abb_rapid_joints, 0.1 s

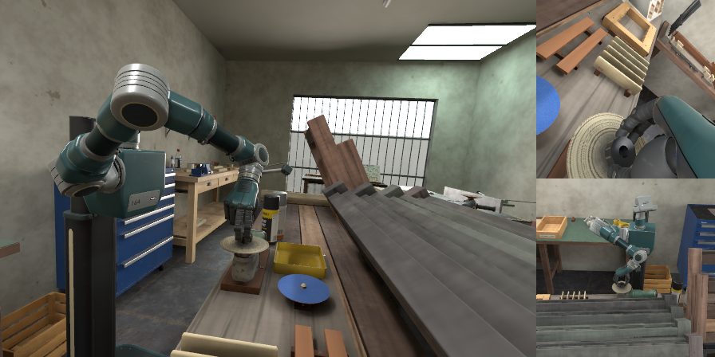R joints 125 17 -122 97 -76 101 -30, 512 -81 141, 0 0 -100, 13 -99 0, 30, tips 15 23 124, 24 67 126, 6 69 125, -10 42 57, -22 42 51. Torso joints 572. Base. Camera 712 -645 354, -26 96 -11, 96 27 7
MoveAbsJ [125.0,16.6,-121.6,97.4,-76.4,100.9,-30.5], vmax, fine, tool0;
g_MoveTo 29.7;
Set_thumb [15.5,23.3,124.4];
Set_index [23.7,67.5,125.7];
Set_middle [5.7,68.5,125.0];
Set_ring [-10.3,41.9,56.7];
Set_little [-21.9,41.8,51.4];
Set_torso [572.4];
Set_base [0.0,0.0,0.0];

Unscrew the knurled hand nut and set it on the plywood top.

MoveAbsJ [127.0,23.5,-119.8,109.1,-90.1,92.1,-49.7], vmax, fine, tool0;
g_MoveTo 15.0;
Set_thumb [16.1,45.5,118.3];
Set_index [22.0,54.7,121.7];
Set_middle [5.6,60.7,121.5];
Set_ring [-10.5,42.1,56.6];
Set_little [-21.5,41.9,51.2];
Set_base [0.0,-0.2,0.0];
